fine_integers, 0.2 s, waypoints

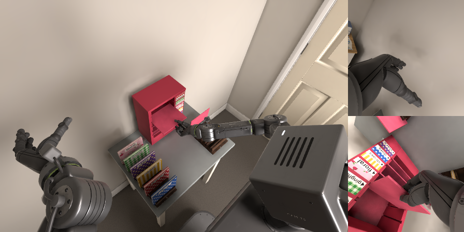R 570 -202 236, 97 22 13, 10 12 -99, 0, tips 12 33 104, 20 43 105, 4 45 105, -8 33 49, -17 32 46. L 491 271 732, 86 -50 -12, -47 -86 21, 81, tips 13 10 103, 18 -89 104, 3 -89 105, -11 -90 102, -24 -88 86. Base. Camera 153 225 1076, 43 -42 -80, -66 -75 4
56961,-20235,23640,-11451,10084,-10153,0,1209,3258,10411,1983,4324,10525,441,4494,10495,-776,3332,4905,-1692,3159,4551,49062,27115,73175,20236,-3242,16903,8060,1267,1032,10331,1774,-8900,10427,333,-8949,10526,-1054,-9013,10209,-2365,-8787,8574,0,0,0

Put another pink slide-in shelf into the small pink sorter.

61152,-20286,23662,-11434,10072,-10157,14,1573,5498,9407,1666,3127,9965,426,3702,10093,-787,3340,4862,-1642,3159,4582,49120,27132,73152,20232,-3243,16909,8060,1267,1032,10331,1774,-8900,10427,333,-8949,10526,-1054,-9013,10209,-2365,-8787,8574,-2,-15,-1
